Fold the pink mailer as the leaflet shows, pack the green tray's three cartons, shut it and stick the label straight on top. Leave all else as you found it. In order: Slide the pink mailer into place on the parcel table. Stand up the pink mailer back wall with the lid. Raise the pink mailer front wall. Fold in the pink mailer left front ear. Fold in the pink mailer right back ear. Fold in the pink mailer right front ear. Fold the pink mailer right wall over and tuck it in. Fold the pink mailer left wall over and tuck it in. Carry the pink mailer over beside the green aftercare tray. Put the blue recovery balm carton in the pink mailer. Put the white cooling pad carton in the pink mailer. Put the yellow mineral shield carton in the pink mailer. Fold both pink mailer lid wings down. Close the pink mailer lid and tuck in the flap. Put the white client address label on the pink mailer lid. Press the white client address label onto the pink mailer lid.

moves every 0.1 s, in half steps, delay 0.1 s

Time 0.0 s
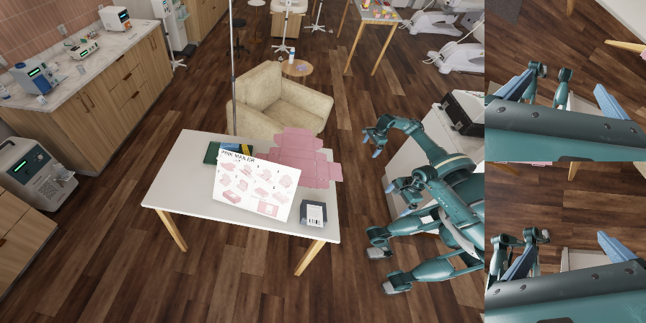C550 R687742476500600500487500599110e750720502 L672726375501600500488500599110e702682307

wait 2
L494500501502502502500
L487500504503504506500
L479502507506508513500
L468502510508512517500
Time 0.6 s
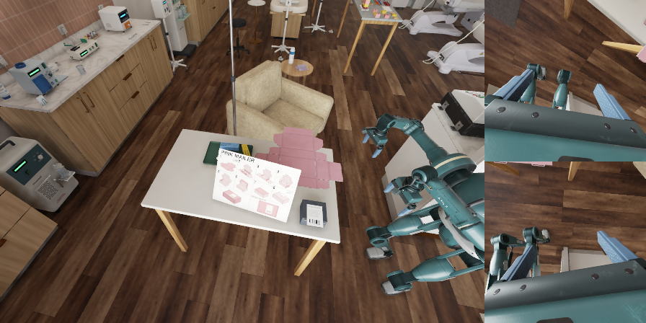C550 R687742476500600500487500599110e750720502 L670726376497600502490498599110e702683307

L460498511511514522500
L452494514513516526500
L444490515512522532500
L439486519511526538500
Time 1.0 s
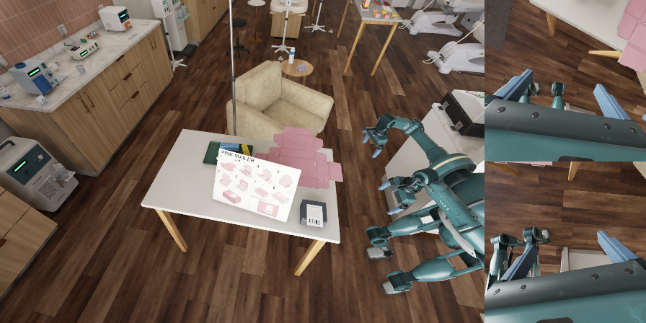C550 R687742476500600500487500599110e750720502 L661725379481597512503489599110e702684305

L435478520513530544500
L431466522512534550500
L431456524509538556500
L434446526506540561500
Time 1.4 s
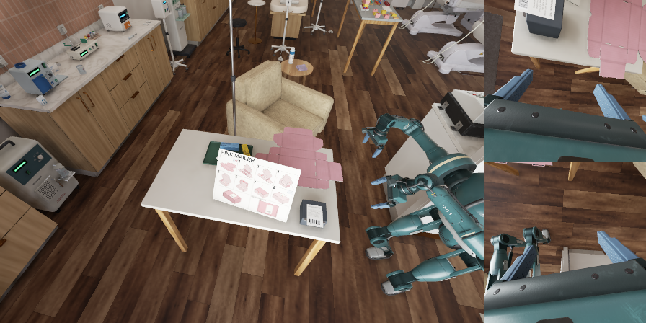C550 R687742476500600500487500599110e750720502 L646720383454584528531486594110e701686300

L440432527504544567500
L452422526499546572500
L466414528494548578500
L484408528492550584500
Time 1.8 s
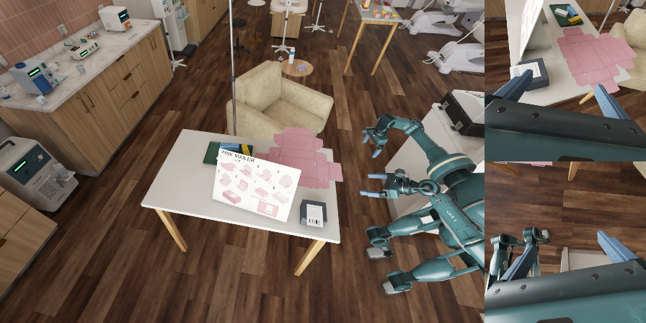C550 R687742476500600500487500599110e750720502 L634704389431552550563510577110e701688295

L504404529487552591500
L529408528482550595500
L553414527479550600500
L574426523477550604500
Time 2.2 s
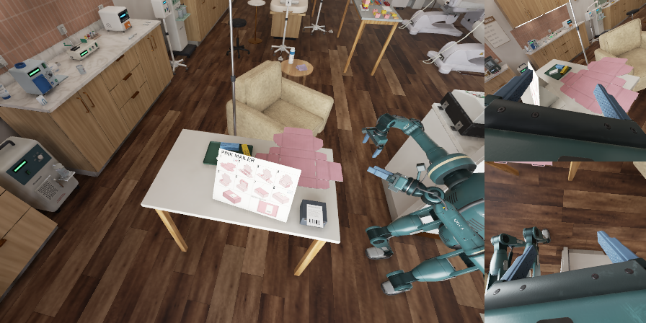C550 R687742476500600500487500599110e750720502 L637684396433510574561564547110e702690287

L593442518472548607500
L604460509468544615500
L607482499465538619500
L602506491465534619500
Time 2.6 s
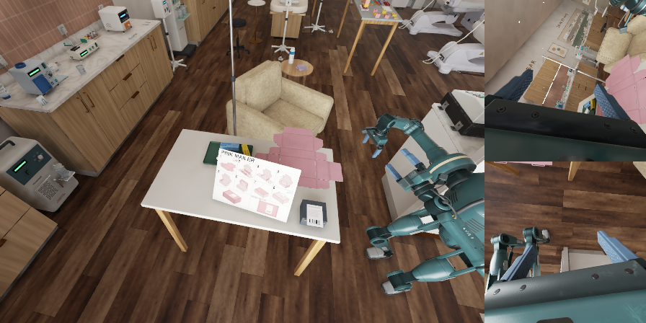C550 R687742476500600500487500599110e750720502 L658673398467486593498599515110e704692280

L599530484461534618500
L592556475459534616500
L581576466458536612500e518504468
L564592456455536605500e518506470
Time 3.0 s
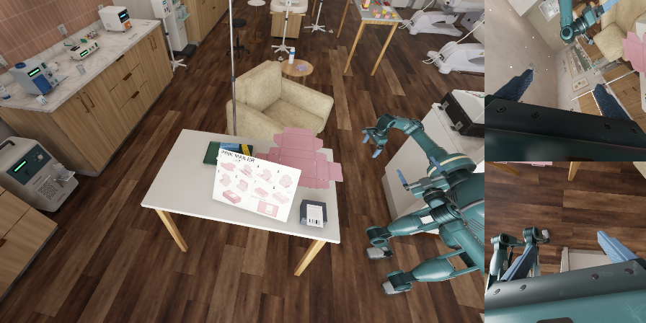C550 R688742476500600500487500599110e750720502 L679681394501501600422562501110e708693272

L545602445453538601500
L531608433452540597500
L514608423449538586500e519500474
L499604413448538580500e519502476
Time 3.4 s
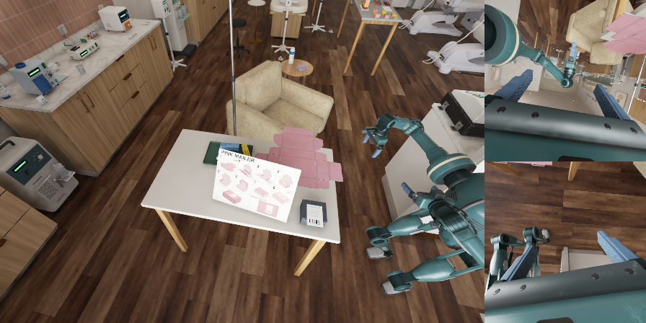C550 R687742476500600500487500599110e750721502 L688704381514542590402494518110e712694265

L486596404446538574500e519502478
L476584398446534564500e519502478
L471570396445532556500e516500482
L467558395445530550500e516500484
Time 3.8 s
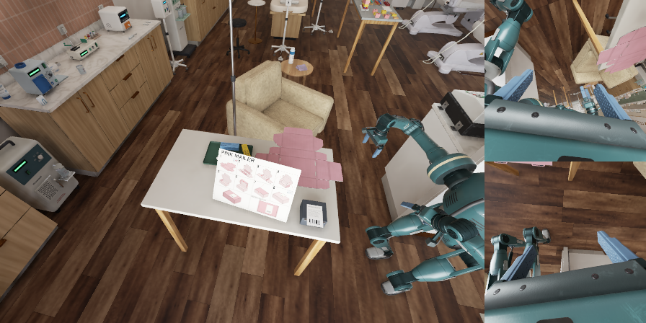C550 R687742476500600500487500599110e750720502 L685724359503578563425460552110e717695260

L467544397446526544500e516502484
L468532403449522534500e514502486
L469522407454520529500e514500488
L474514414457516525500e514500488
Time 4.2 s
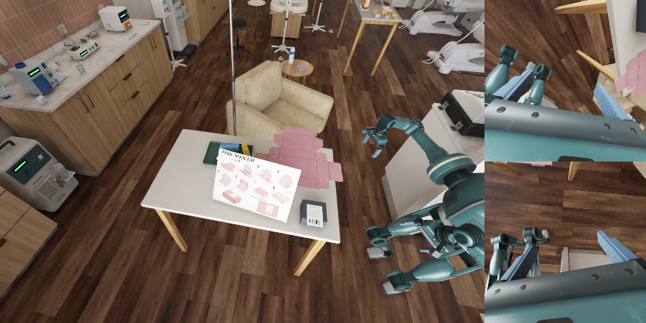C550 R688742476500600500487500599110e750720502 L678733337485594531450466580110e720696256

L477506423461512519500e511500489
L482500435468510514500e509500493
L487500446472508511500e509500493
L489498456477506509500e507500495
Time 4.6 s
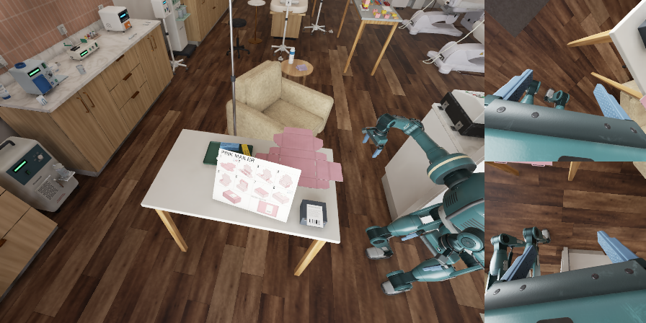C550 R687743476500600500487500599110e750720502 L673734321474596507462483591110e723696253

L492496467483504508500e504502497
L497498479489502505500
L497500490
hold
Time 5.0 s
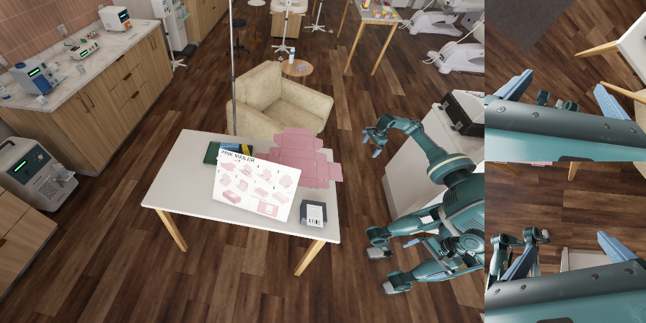C550 R687742476500600500487500599110e750721502 L672734315469595497465492593110e725697252

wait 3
R498500500
R494500497500502504500
R490502497497502506500
R487502494497502508500
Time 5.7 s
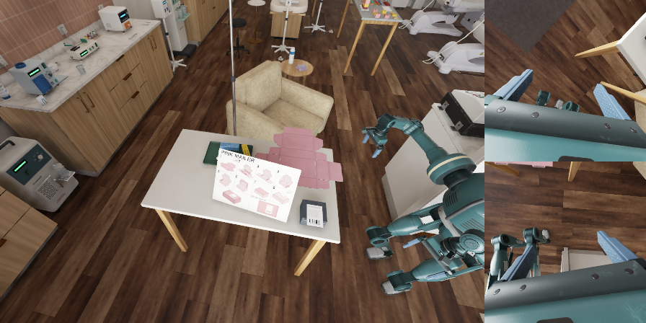C550 R687742475499600500488500599110e750721502 L671734314469595497465492593110e725697252

R483502492495504511500
R477502491494504513500
R473502491494504515500
R469500486492506519500e502512500 Le500498500
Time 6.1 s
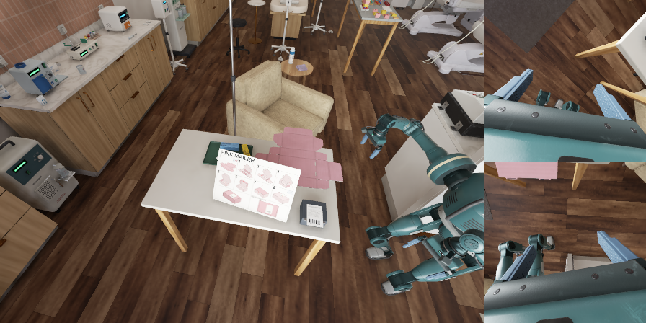C550 R683743474491600497490503599110e751721502 L671734314469595497465492593110e725697252

R466498484489506521500e500516498
R462496483489506523500e504510500
R458494481489508525500e504514499
R454490478487506527500e498516498
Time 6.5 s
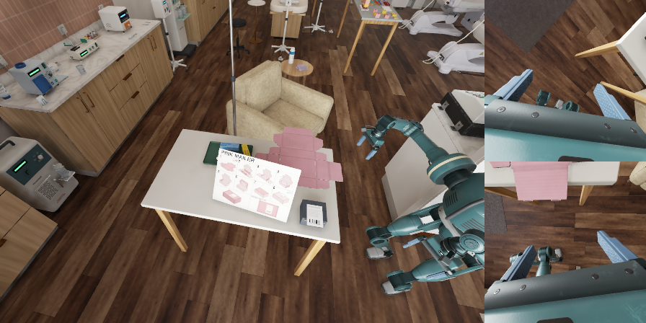C550 R675743471476597490494508599110e751723502 L671734315469595497465492593110e725696252

R451484474484506528500e502516500
R449482471482506532500e502518498
R447476469482506534500e500520498
R446468465479504536500e493520495
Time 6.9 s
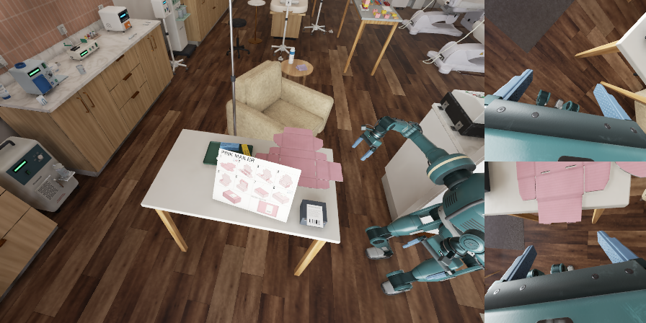C550 R665740465455588482496518598110e751727501 L671734314469595497465492593110e725697252

R444462461477504535500e494522497
R447454457475502537500e489522495
R451448454473500537500e487524494
R454440450473500539500e487524494
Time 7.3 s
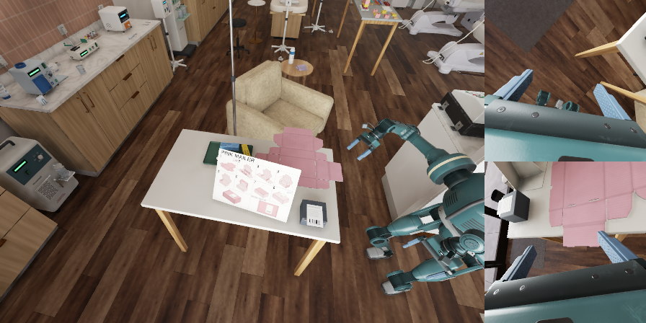C550 R653732457433568470492533594110e749731501 L671734314469595497465492593110e725696252

R456434448472498543500e487522494
R456424448472496547500e479524491
R458420450476496549500e475522491
R464416451481494554500e473518491
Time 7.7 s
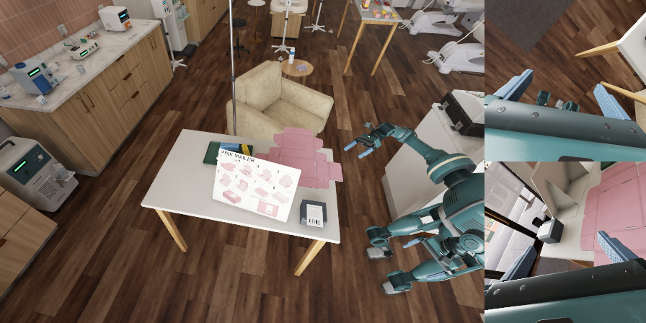C550 R643717446417537458478547585110e746735499 L671734314469595497465492593110e725696252

R472416448485492557500e473518491
R487414444487488559500e471514490
R502414438490486561500e467512488
R514418439498486564500e465512488
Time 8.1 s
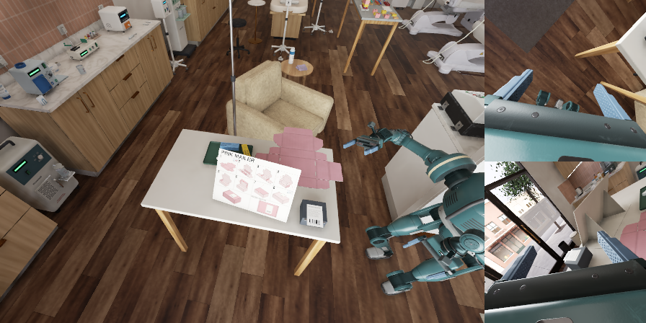C550 R637698434413494451453542577110e739738497 L671734315469595497465492593110e725696252

R524424438508488565500e463506487
R530436439516492563500e462504485
R534448438523494559500
R539460432527492560500
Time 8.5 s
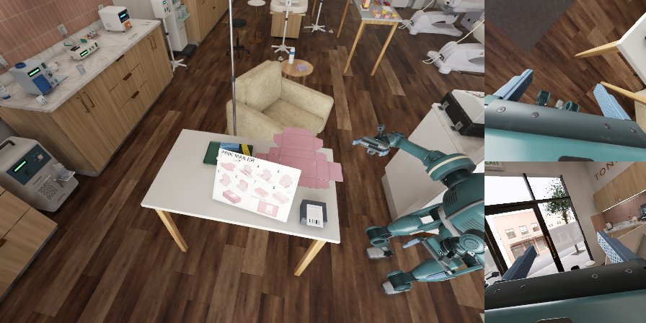C550 R641682421429459442433511574110e731740494 L671734314469595497465492593110e725696252

R545472427531490558500e465490488
R552484420533490557500e464490485
R561496413535486555500e464486485
R572508406539478557500e460478483
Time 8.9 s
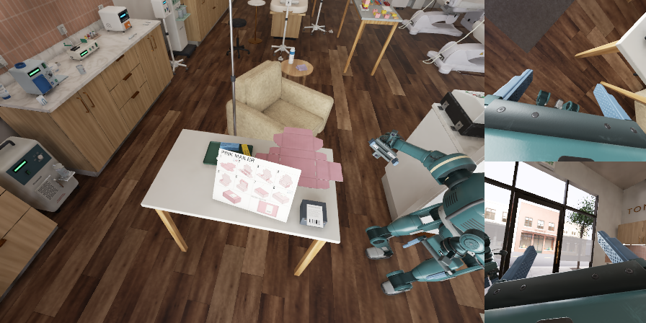C550 R650675405455448427434464566110e723738491 L671734315469595497465492593110e725696252

R585526404543472556500e462476483
R590546408548468554500e464472483
R591566417554466553500e466466484
R579582433559468548500e468464484
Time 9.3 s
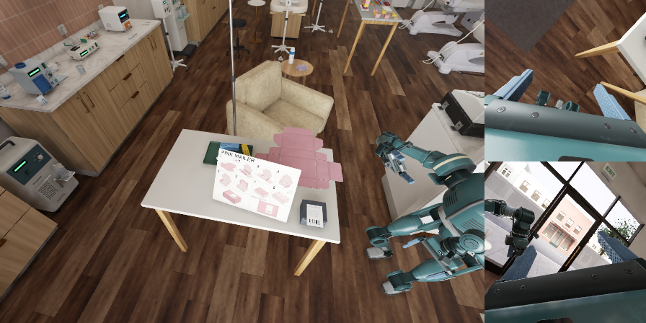C550 R668680384492464407449422535110e714733487 L671734314469595497465492593110e725696252

R565598450563472544500
R546608468565476542500
R528608485565482540500
R510608503568486539500
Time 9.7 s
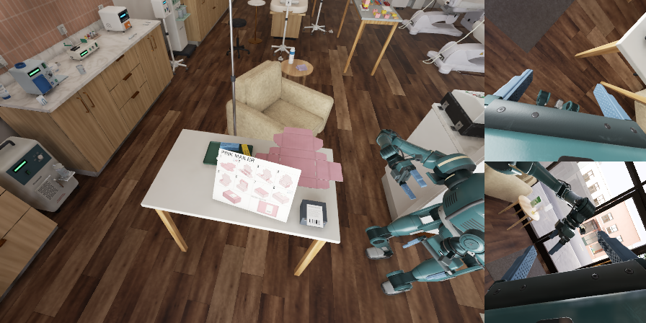C550 R683700372518511402477404485110e708725484 L671734314469595497465492593110e725697252

R494598519564492534500
R480588534563496532500e488452486
R470576545561500530500e491450489
R461560552557506529500e493458489
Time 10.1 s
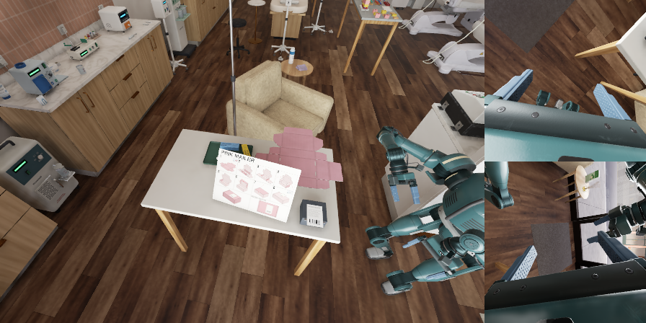C550 R682723375515561422504421439110e704716481 L671734314469595497465492593110e725696252

R457548557555508529500e493464489
R456534559549510526500e496462487
R456522559545512524500e499464492
R461512558540512521500e499472492
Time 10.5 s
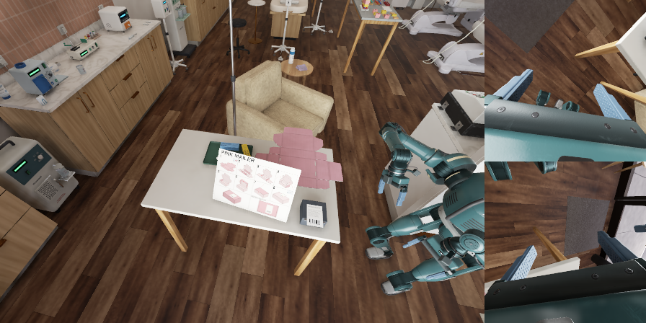C550 R673734387496588453513454412110e703708479 L671734314469595497465492593110e725696252

R463504554536512519500e499474492
R468498550532512518500e501476494
R473494541526510515500e502478496
R477494535520510515500
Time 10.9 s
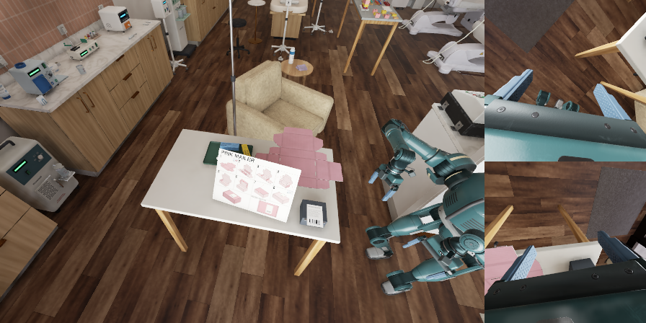C550 R665735399479596480509482402110e703702477 L671734314469595497465492593110e725696252

R482494528517508512500
R487494523513506508500
R492496513508504503500
R497498506504502502500
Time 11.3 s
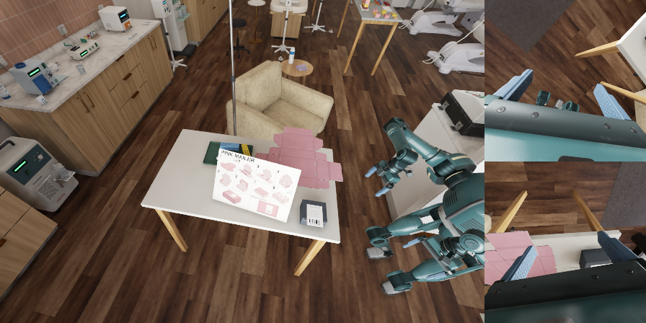C550 R661734406470595495504496400110e703699477 L671734314469595497465492593110e725696252

hold
hold
hold
B501499500
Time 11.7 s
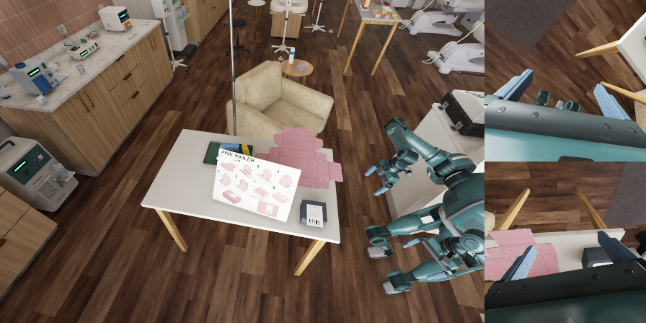C550 R661734406469595497503497400110e703699477 L671734314469595497465492593110e725696252

B502497498
B505493496
B508489494
R498500502 L500500502 B511485493
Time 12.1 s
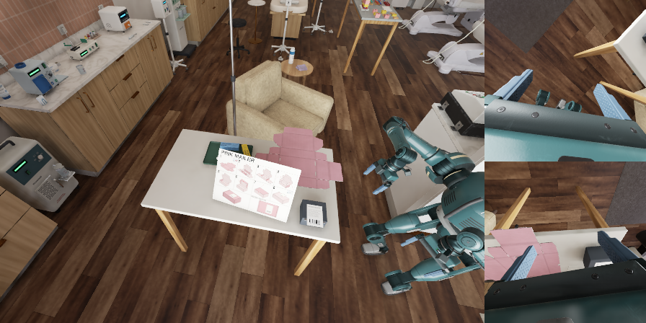C550 R660734409469595497502497400110e703699478 L669734317469595497466492594110e723696254

B513481491
B515479489
B517475487
B519473486
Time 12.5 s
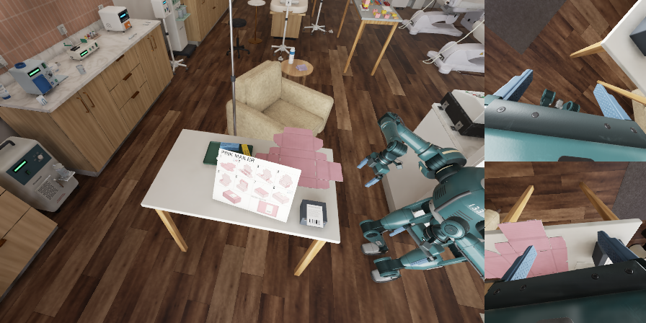C550 R654733421469595498499497400110e699699487 L661734328469595498469492595110e713696262

B521470485
B523468484
B524465483
B525464482
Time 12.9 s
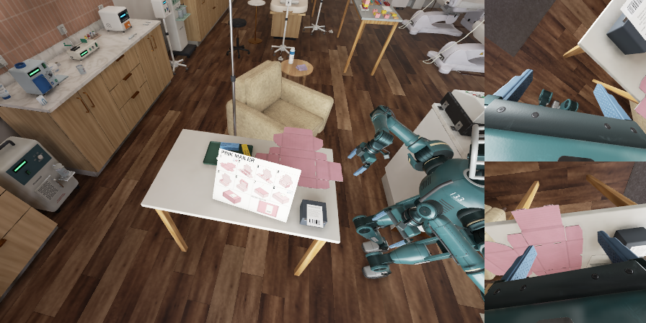C550 R645734439469595499494497400110e694699503 L648734346469595500473492596110e698696277

B526463481
B526462481
B526461481
B526462481
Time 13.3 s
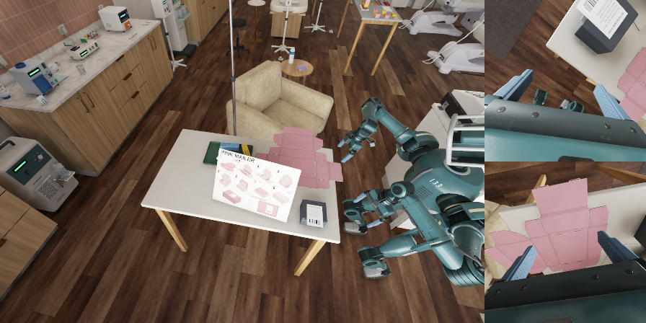C550 R636734462469595501488497401110e689699522 L634734369469595501479492597110e680696297

B527462481
R500500498 B527462481
B525463481
B524465482
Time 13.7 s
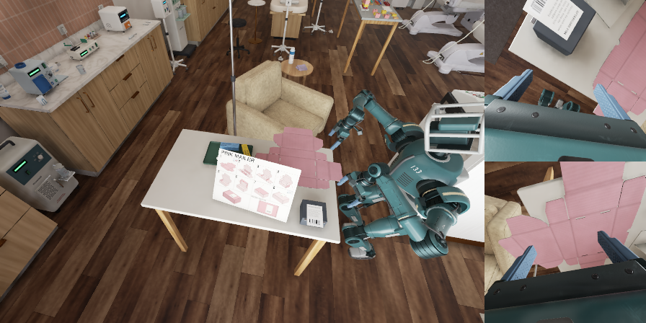C550 R628734485469595503483497402110e685699543 L621734393469595503485492598110e662696318

B523467483
B522469485
B520471486
B519474487
